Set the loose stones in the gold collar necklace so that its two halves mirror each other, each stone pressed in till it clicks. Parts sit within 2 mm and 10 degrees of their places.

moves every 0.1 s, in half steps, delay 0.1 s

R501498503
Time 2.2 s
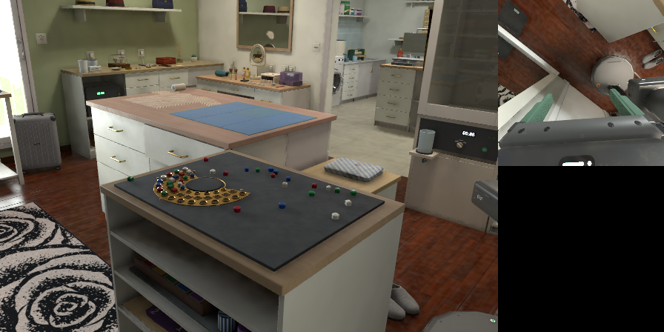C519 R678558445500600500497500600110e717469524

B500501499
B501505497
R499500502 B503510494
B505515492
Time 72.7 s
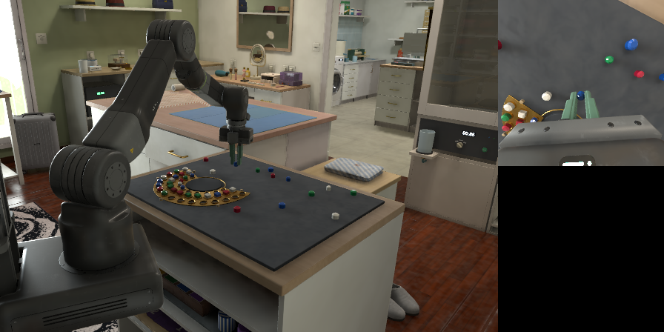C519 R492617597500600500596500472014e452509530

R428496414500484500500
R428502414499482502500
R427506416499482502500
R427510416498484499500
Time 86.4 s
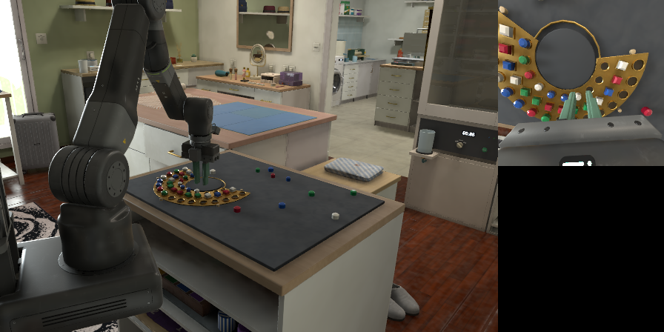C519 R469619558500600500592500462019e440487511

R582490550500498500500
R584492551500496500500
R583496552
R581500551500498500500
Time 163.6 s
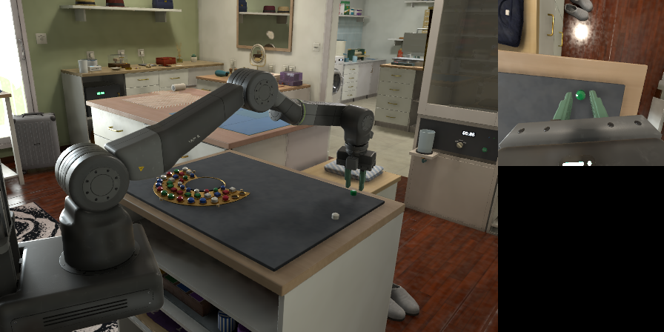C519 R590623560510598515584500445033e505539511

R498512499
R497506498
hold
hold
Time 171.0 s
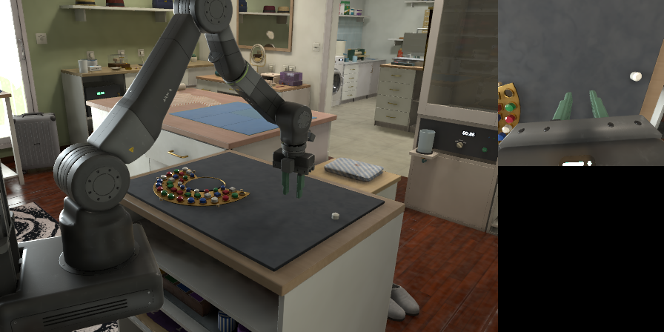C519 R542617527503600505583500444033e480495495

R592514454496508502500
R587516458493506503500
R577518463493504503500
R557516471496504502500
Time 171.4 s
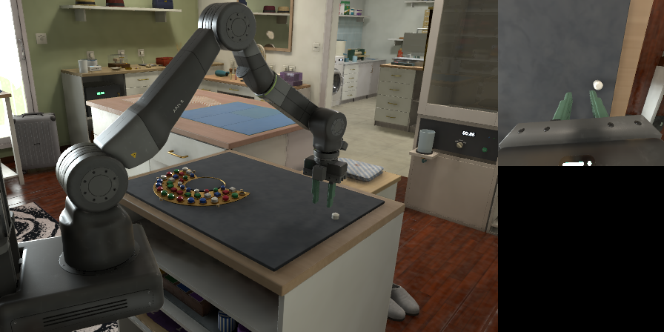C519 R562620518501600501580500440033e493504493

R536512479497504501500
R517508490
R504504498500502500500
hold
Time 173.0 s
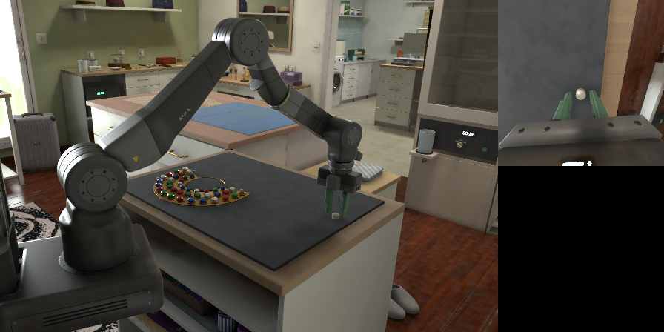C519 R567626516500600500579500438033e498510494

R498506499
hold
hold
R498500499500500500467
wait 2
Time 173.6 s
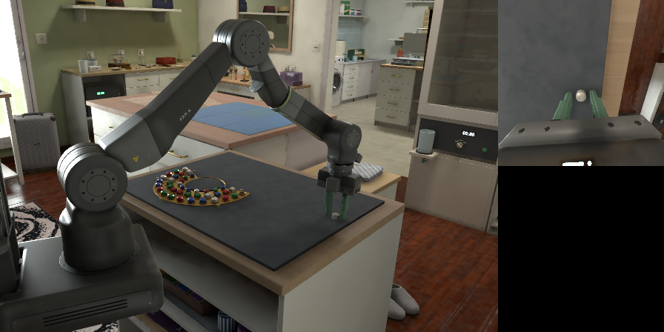C519 R567626516500600500579500438033e499510494

hold
hold
hold
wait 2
R498480499
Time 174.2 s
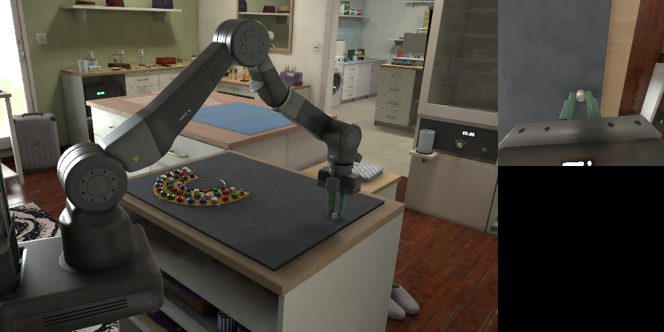C519 R567626516500600500579500438018e499510494

R494462501
R475462512
R450476526500498500500
R430484541500496500500
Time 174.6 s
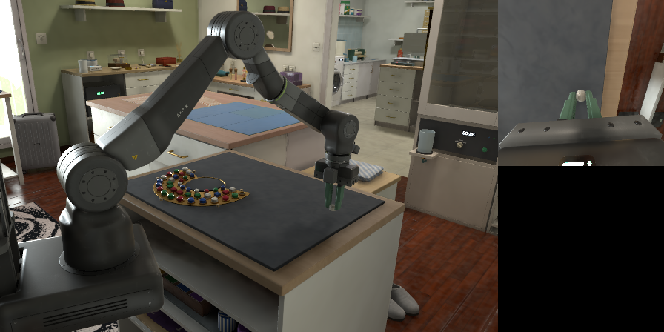C519 R563619518500600500579500438018e495506493

R417486547500496500500
R413486549500496500500
R410490549
R410494549500498500500
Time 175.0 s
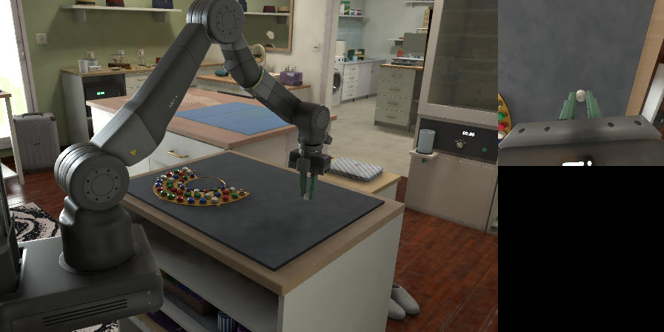C519 R543616530500600500581500441018e481497498

R411498551500496500500
R411502551
R411506548501498503500
R411508548502496501500
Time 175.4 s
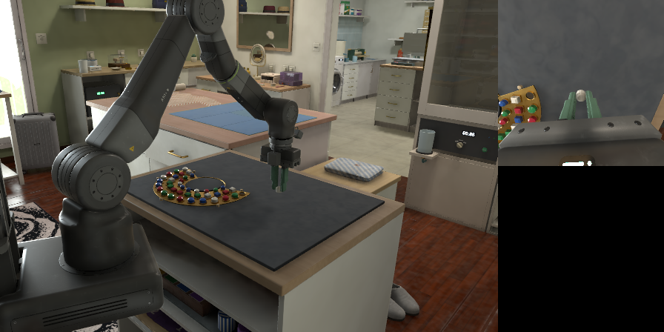C519 R523616542500600500582500443018e470493504

R413510549
R418514545500498500500
R427516539499496502500
R445516530
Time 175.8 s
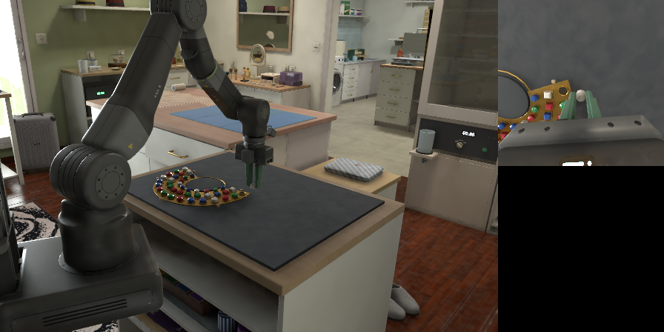C519 R505619552500600499583499445018e460492509

R463512518502498501500
R481506506
R494502501
hold
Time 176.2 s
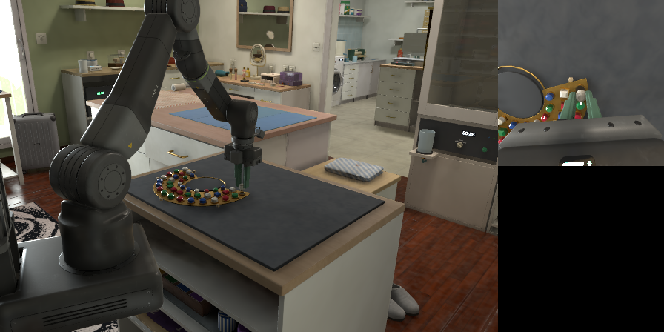C519 R500620555500600500584500446018e458493511

hold
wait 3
R501500496
hold
hold
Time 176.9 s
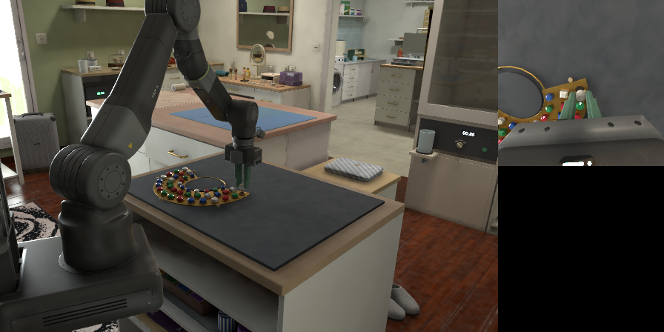C519 R500620554500600500584500446018e458493511

hold
R496510499
R494518501
R496520502
R498516499
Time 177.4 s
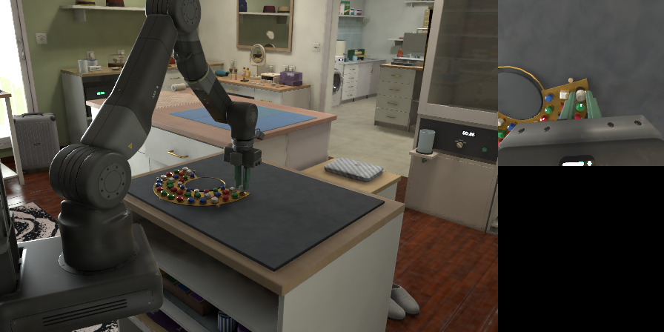C519 R500623555500600500584500446018e459494513

R499516497
R499516497
R498514499
R498516499
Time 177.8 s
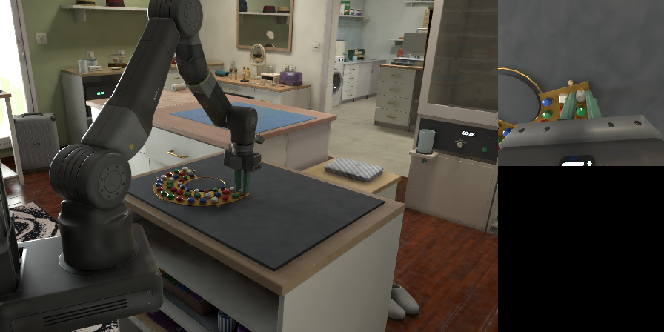C519 R500625555500600500584500446018e460496514

hold
R498518499
hold
hold
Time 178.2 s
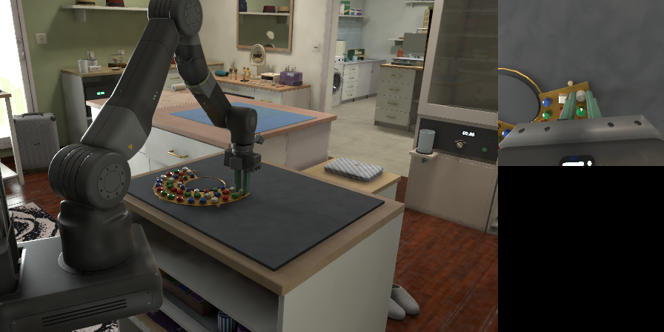C519 R500626555500600500584500446018e460496514

R497510498
R497504498500500500510
R497502498500500500506
hold
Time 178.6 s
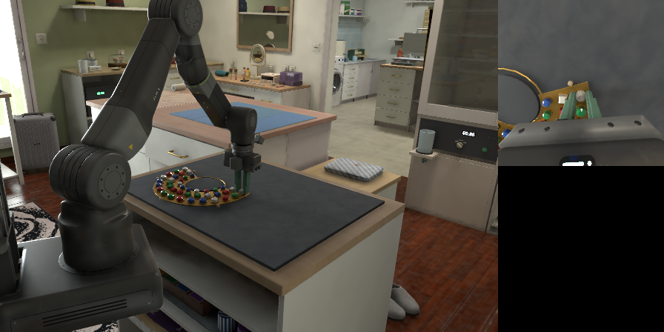C519 R500626555500600500584500446018e459496514

hold
R499500497
hold
R499496497
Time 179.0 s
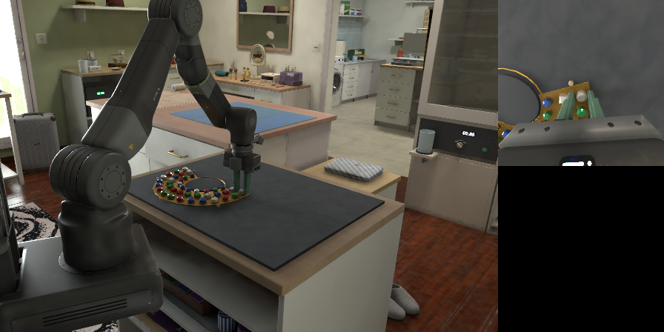C519 R500626555500600500584500446024e459496514

R499480497
R498462496
R490450486
R482442473500500500540
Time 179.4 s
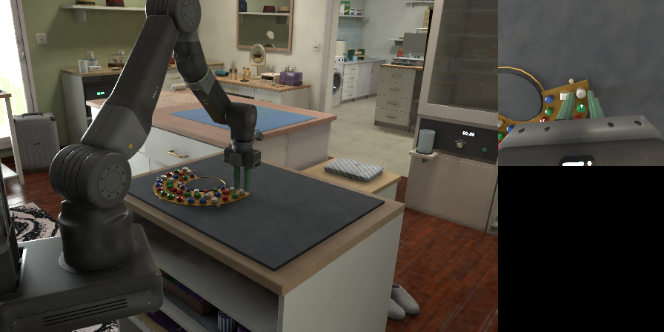C519 R500621555500600500584500446024e458493512

R476428464500500500540
R472416459500500500540
R471416461500500500540
R475426463500500500540
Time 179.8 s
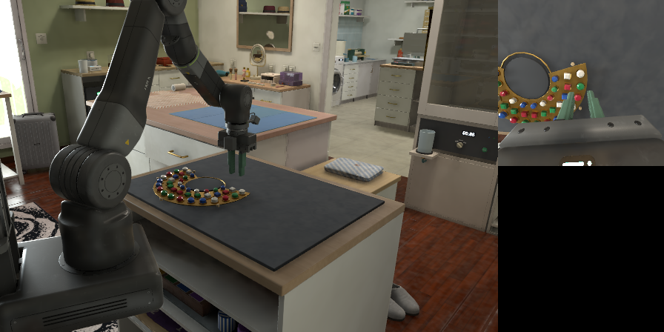C519 R494603547500600500584500446032e449480496

R479444471499500502540
R486462481499500502540
R492484490500500500527
R498498496
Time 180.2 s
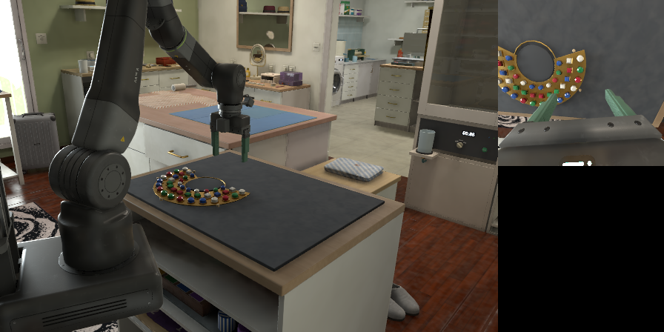C519 R491592542500600500584500446103e445476488

hold
hold
hold
hold
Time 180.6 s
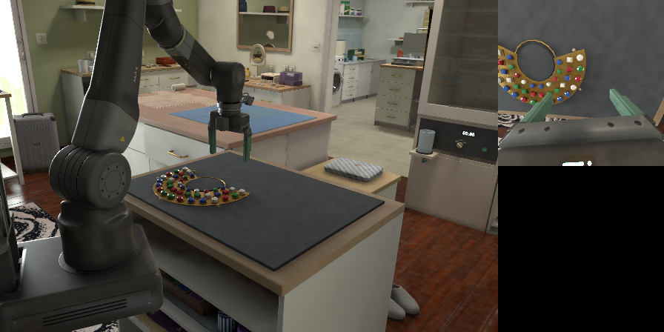C519 R490592542500600500584500446109e444475488

hold
hold
hold
hold
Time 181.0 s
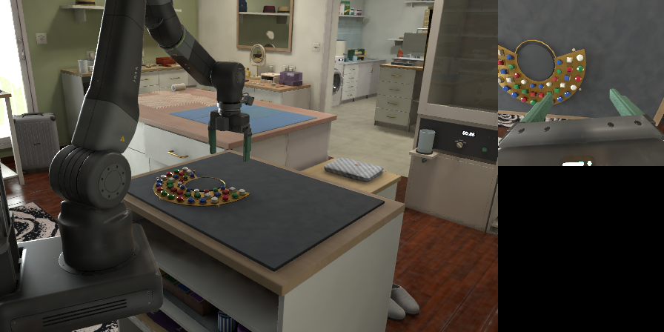C519 R490592542500600500584500446109e444475488

hold
hold
hold
hold
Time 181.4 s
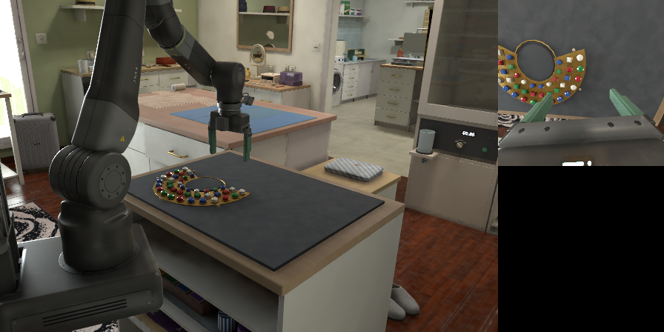C519 R490592542500600500584500446109e444475488

done
